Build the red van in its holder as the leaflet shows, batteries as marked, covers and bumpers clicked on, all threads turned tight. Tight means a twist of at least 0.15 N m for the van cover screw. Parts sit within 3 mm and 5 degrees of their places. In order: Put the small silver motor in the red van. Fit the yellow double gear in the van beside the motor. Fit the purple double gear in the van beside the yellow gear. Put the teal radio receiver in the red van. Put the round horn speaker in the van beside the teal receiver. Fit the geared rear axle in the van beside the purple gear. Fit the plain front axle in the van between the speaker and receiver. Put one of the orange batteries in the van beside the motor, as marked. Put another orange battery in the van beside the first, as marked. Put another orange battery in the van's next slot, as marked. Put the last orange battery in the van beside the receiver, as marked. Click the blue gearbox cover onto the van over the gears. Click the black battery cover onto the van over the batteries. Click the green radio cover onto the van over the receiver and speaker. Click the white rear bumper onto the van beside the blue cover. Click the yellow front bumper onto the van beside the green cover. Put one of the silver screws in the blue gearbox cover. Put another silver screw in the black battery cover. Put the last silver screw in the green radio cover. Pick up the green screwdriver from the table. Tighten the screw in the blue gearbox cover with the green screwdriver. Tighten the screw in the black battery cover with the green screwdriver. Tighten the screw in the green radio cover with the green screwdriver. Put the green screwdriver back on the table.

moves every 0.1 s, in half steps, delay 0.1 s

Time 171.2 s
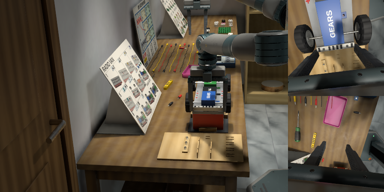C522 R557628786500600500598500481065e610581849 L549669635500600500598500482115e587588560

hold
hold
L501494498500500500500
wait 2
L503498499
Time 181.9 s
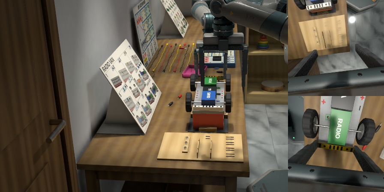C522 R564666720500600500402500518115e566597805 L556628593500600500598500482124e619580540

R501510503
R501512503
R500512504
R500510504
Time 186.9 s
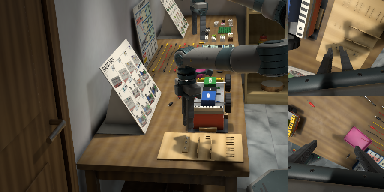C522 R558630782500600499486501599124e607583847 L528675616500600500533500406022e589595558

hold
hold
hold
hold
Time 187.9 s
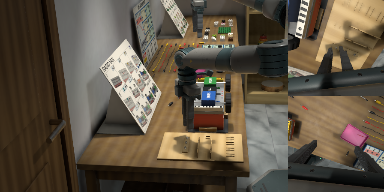C522 R557628786500600500495500600124e610582849 L528676616500600500533500406022e588596558

L503550499
L502542501
L501528498e494510504
L502514501e494504504
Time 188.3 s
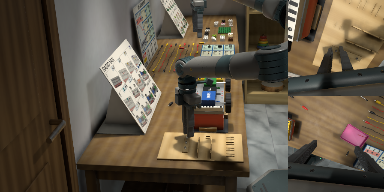C522 R557628786500600500495500600124e610582849 L528685616500600500534500406022e588600558

L502504501500500500500e494500504
Le494502504
hold
hold
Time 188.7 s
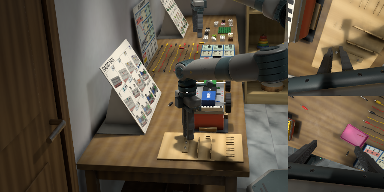C522 R557628786500600500495500600124e610582849 L527687616500600500534500406022e587600558

L503498499500500500478
hold
hold
hold
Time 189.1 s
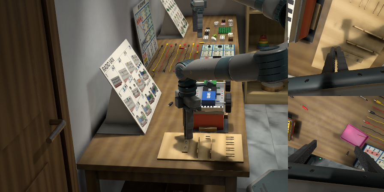C522 R557628786500600500495500600124e610582849 L527687616500600500534500406007e587600558

hold
hold
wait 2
L501498498
hold
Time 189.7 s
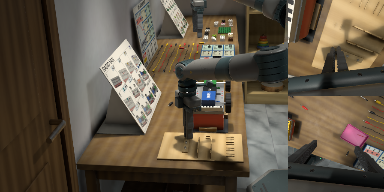C522 R557628786500600500495500600124e610582849 L528687616500600500534500406007e587600558

hold
L503474499
L507450505499502502500
L520418520500508500500
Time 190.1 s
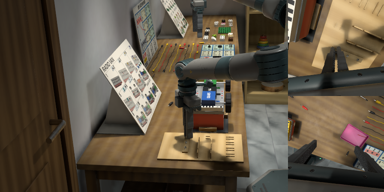C522 R557628786500600500495500600124e610582849 L527685616500600500534500406008e588600558

L537404539500514500500e498452506
L551396557500520500500
L562400570501524498500
L568404576501528498500
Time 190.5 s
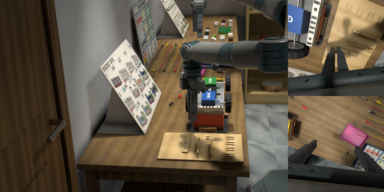C522 R557628786500600500495500600124e610583849 L534670623499600500526500403008e589593558

L571412580501530498500
L576418584501532498500
L580428589501532498500
L582442595501534498500e467456543
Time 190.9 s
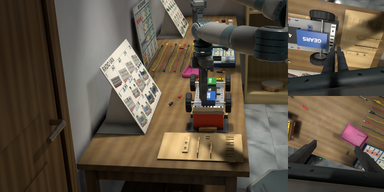C522 R557628786500600500495500600124e610583849 L544656635499600500511500401008e587585561

L583460593501534498500
L574486583501530498500
R503498499 L560512567501524498500
L544534548501516498500
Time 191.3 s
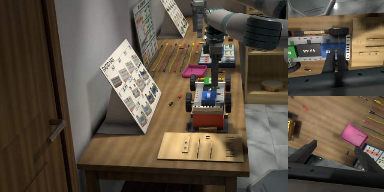C522 R557628786500600500495500600124e610582849 L559649652499600500490499401008e581578568

L531548533501512498500
L519556518
L512562509
L506560502
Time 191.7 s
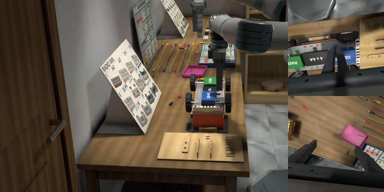C522 R557628786500600500495500600124e610582849 L564657657500600499483499401008e576581574

L504552501
L503534499
hold
hold
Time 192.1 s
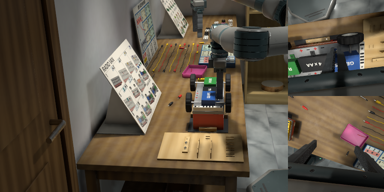C522 R557628786500600500495500600124e610582849 L564665658500600500483500401008e575587574

hold
L501498498500502500500
L498500499
L498502499
hold
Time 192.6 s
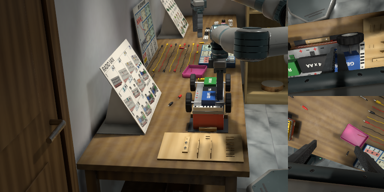C522 R557628786500600500495500600124e610582849 L564666657500600500482500402008e575588574

L501502498
L501504498
L501508498
L500510500
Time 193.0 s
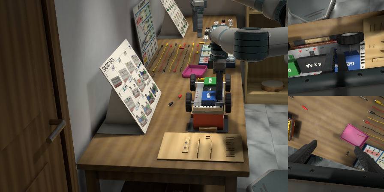C522 R557628786500600500495500600124e610582849 L564666657500600500482500402008e575588574

L503512499
L503508499
hold
L503498499
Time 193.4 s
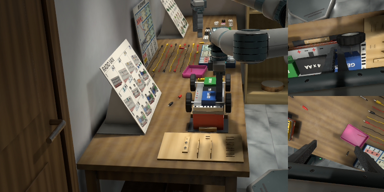C522 R557628786500600500495500600124e610582849 L564668658500600500482500402008e574589574

hold
hold
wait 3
L503498499500500500510
L503498499500500500507
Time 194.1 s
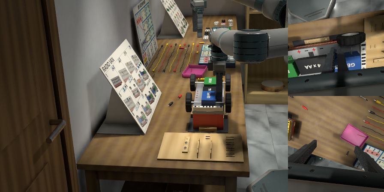C522 R557628786500600500495500600124e610582849 L564668658500600500482500402008e574589574

hold
hold
L501494498
L501472498
L500442496
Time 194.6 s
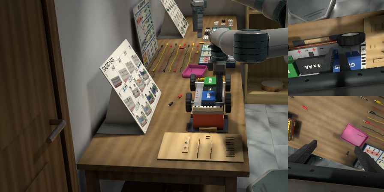C522 R557628786500600500495500600124e610582849 L564668658500600500482500402015e574589574

L493406489
L486384475
L469384452
L454400429500500500503
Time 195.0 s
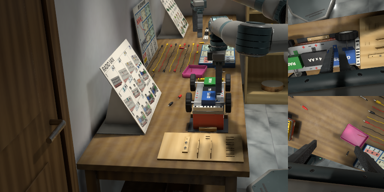C522 R557628786500600500495500600124e610582849 L562655656500600500482500402015e577582572

L439438407e552486447
L426474394500500500504e550504446
L422510388
L422532388
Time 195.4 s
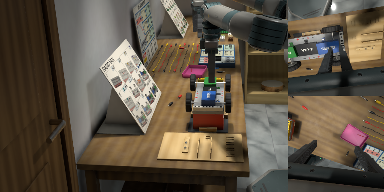C522 R557628786500600500495500600124e610583849 L552642642500600500482500402020e586578564

L425552391
L429568397
L432578402
L437588406
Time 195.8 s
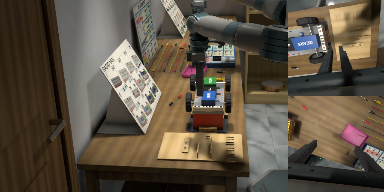C522 R557628786500600500495500600124e610582849 L539649624501600501482501402020e591585557

L441596416e506542489
L452600429
L468592454
L483574477
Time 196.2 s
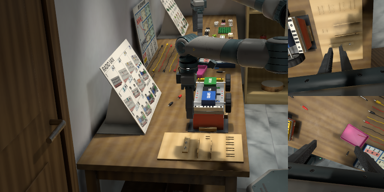C522 R557628786500600500495500600124e610582849 L528665609501600501482501402020e593593554

L496548494
hold
hold
hold
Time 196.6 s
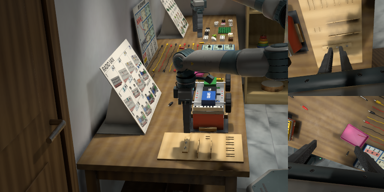C522 R557628786500600500495500600124e610582849 L526675606500600500482500402020e593597554

hold
hold
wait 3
L500514500
L501530498
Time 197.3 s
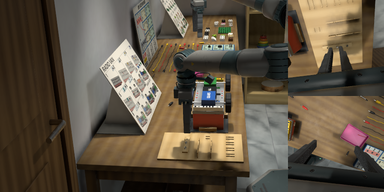C522 R557628786500600500495500600124e610582849 L526675606500600500482500402020e593597554

L501546496
L502552494
L501548496
L503538497
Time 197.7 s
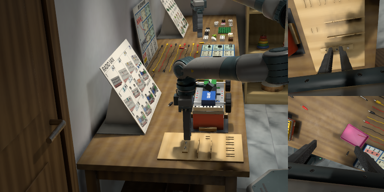C522 R557628786500600500495500600124e610582849 L526683606500600500482500402020e592600554

L503522499
hold
hold
hold
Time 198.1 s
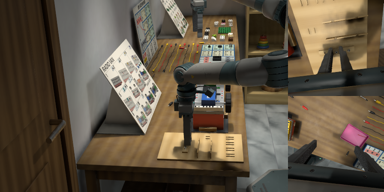C522 R557628786500600500495500600124e610582849 L526687605500600500482500402020e592603554

hold
L501496498
hold
L501496498500500500480
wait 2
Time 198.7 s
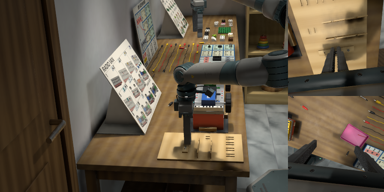C522 R557628786500600500495500600124e610582849 L526687605500600500482500402008e592603554

hold
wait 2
L502476501
Re498500499 L504450506e497474501
L512420519e497460503
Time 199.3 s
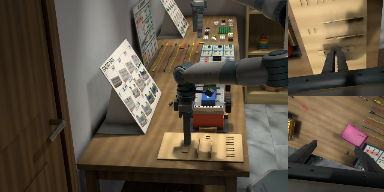C522 R557628786500600500495500600124e610582849 L526686605500600500482500402008e592602554

L523402536
L534400557
L543406574
L550418589
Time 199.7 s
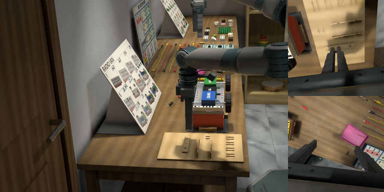C522 R557628786500600500495500600124e610582849 L529672610499600500482500402008e593595554

L556428597
L560440603e465464536
L563446607e461462543
L564456609e456464550
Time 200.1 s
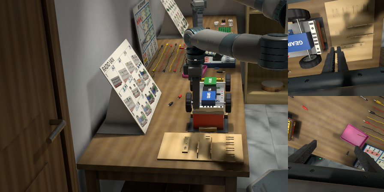C522 R557628786500600500495500600124e610582849 L538659626499600500482499402008e589589558

L563462611
L565470612
L565476614
L566482614
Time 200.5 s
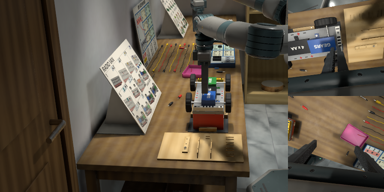C522 R557628786500600500495500600124e610582849 L548652645499600499482499402008e581583567

L566492614e443476585
L566504614
L564520609
L555546593
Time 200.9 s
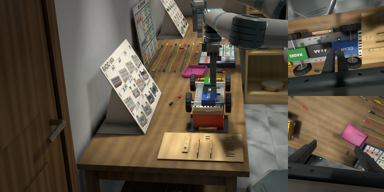C522 R557628786500600500495500600124e610582849 L560650665499600499482499402008e571579581

L543568569
L526572539
L513562516
L505538504
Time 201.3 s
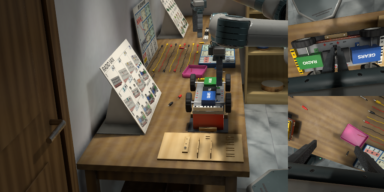C522 R557628787500600500495500600124e610582849 L567660679500600499482499402008e564583595

L503518499
hold
hold
hold
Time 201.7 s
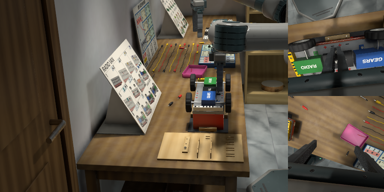C522 R557628786500600500495500600124e610582849 L568665679500600500482500402008e563586595

hold
hold
L501498496
hold
L501498496
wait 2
L503500497
L504502495500498500500
hold
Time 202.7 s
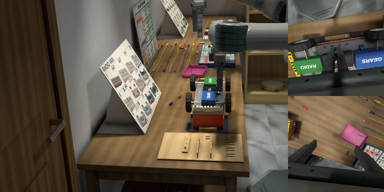C522 R557628786500600500495500600124e610582849 L568665679500600500482500402008e563586595

hold
L503502499
L503504499
L503506499
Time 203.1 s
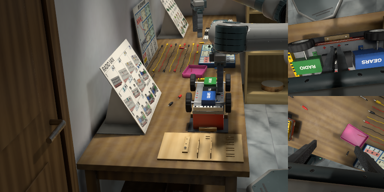C522 R557628786500600500495500600124e610582849 L568666679500600500483500401008e563587595

L501508498
L501508498
L501508498
L503506499
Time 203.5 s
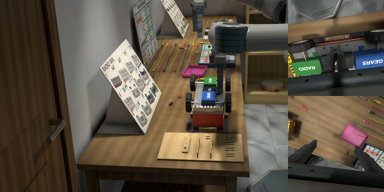C522 R557628786500600500495500600124e610582849 L568667679500600500483500401008e563588595

hold
hold
hold
L501500498500500500510
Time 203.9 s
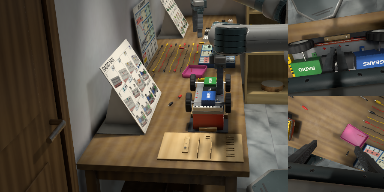C522 R557628786500600500495500600124e610582849 L568668679500600500483500401008e563588595

L501500498500500500507
L501496496
L501476496
L499452491e510464491
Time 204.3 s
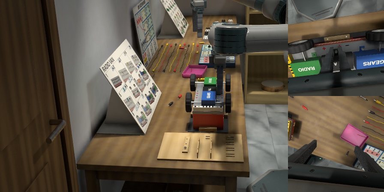C522 R557628786500600500495500600124e610582849 L568668679500600500483500402014e563588595

L488430470
L474420443
L459432414
L449450396500500500503
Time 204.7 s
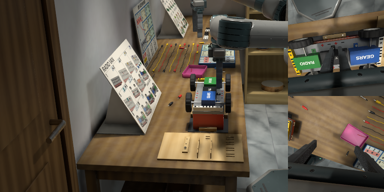C522 R557628787500600500495500600124e610582849 L566658675500600500483500402014e566582590

L444472385
L443486383
L443496383
L441504382e556520429
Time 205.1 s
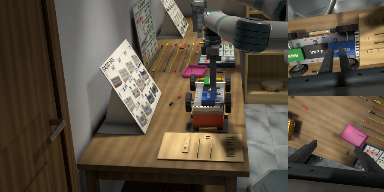C522 R557628786500600500495500600124e610582849 L556652656500600500483500402017e576581574

L441512382e553520438
L441516382500500500504e550520446
L443522383
L443524383
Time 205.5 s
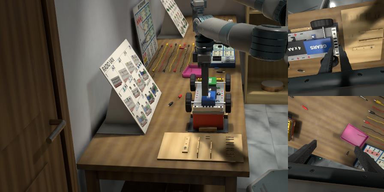C522 R557628786500600500495500600124e611582849 L545653636500600500483500402021e586585561

L444530385
L444532387
L446540388e523524479
L447546391497500503500e516522485
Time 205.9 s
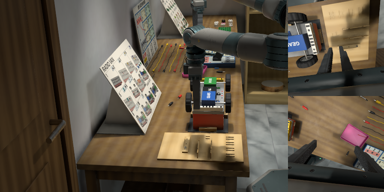C522 R557628786500600500495500600124e610582849 L535658617501600501482501402021e593590554

L450554400e513524488
L457562414e507530492
L472562443e498528499
L487556472e495522502
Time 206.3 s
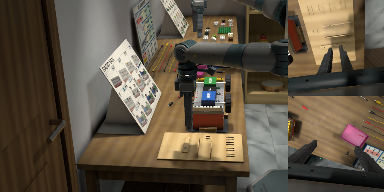C522 R557628786500600500495500600124e610582849 L526667599501600500482500402021e596594551

L496536492499502502500
L500516500
hold
hold
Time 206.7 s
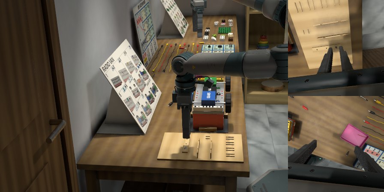C522 R557628786500600500495500600124e610582849 L524675595500600500482500402021e596597551

hold
hold
L501498503
L500498504
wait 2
